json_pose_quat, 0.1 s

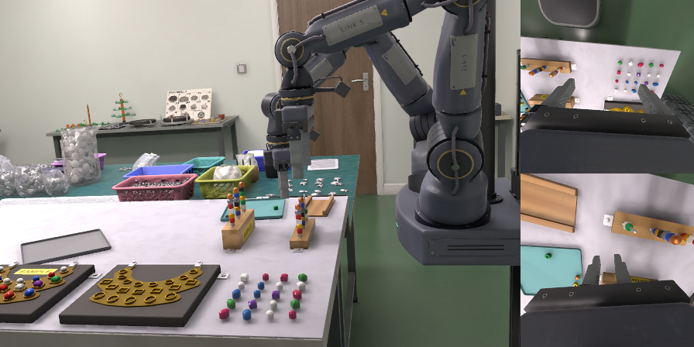R 459 20 946, 0 0 -100, -27 96 0, 23. L 363 330 1079, 0 0 -100, 0 100 0, 110. Base. Camera 208 1390 1297, 22 -95 -21, -98 -20 -8
{"right": {"position": [0.459, 0.020, 0.946], "rotation": [0.000, 0.136, -0.991, 0.000], "gripper": 0.023}, "left": {"position": [0.363, 0.330, 1.079], "rotation": [0.001, 0.000, -1.000, 0.000], "gripper": 0.110}, "base": [0.000, 0.000, 0.000]}

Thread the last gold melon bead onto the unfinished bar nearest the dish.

{"right": {"position": [0.479, 0.010, 0.940], "rotation": [0.001, 0.218, -0.976, 0.000], "gripper": 0.019}}
